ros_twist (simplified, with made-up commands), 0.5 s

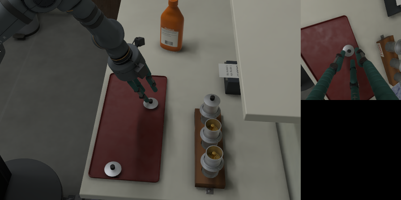R 605 132 76, 34 14 -93, 87 33 37, 37. Camera 673 -662 979, -5 64 -76, 100 7 0

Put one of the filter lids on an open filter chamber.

twist: {linear: {x: 0.002, y: 0.006, z: -0.018}, angular: {x: 0.00, y: 0.00, z: 0.02}}
gripper: {position: 0.037}
